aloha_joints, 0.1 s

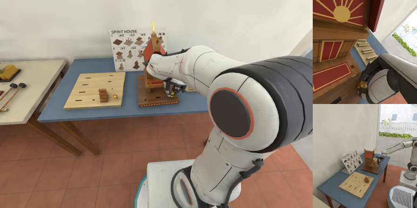R joints -15 2 120 -61 63 80, 556 15 51, 0 2 -100, 55 -83 -2, 16, tips 22 46 176, 34 84 178, 9 84 178, -14 61 80, -31 59 72. Torso joints 354. Base. Head -4 51. Camera 17 151 615, 63 -4 -78, -7 -100 0
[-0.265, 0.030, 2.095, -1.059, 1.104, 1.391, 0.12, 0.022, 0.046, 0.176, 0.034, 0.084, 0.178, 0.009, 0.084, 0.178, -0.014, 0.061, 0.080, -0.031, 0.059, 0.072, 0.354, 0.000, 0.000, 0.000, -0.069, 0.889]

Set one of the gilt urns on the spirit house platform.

[-0.264, 0.032, 2.100, -1.060, 1.097, 1.398, 0.01, 0.023, 0.060, 0.172, 0.033, 0.076, 0.175, 0.009, 0.077, 0.175, -0.014, 0.061, 0.080, -0.030, 0.059, 0.073, 0.354, 0.000, 0.000, 0.000, -0.070, 0.889]
